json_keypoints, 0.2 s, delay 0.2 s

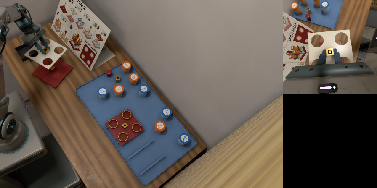R 377 329 211, 24 -43 -87, -88 -48 -1, 24. Base. Camera 262 -564 1330, 33 34 -88, 84 -52 12
{"arm": {"points": [347.7, 381.6, 314.7, 396.0, 339.9, 210.7, 357.6, 318.9, 210.5]}, "base": [0.0, 0.0, 0.000]}

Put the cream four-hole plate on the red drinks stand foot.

{"arm": {"points": [347.6, 381.9, 258.5, 385.5, 334.5, 154.5, 368.0, 324.9, 154.4]}}
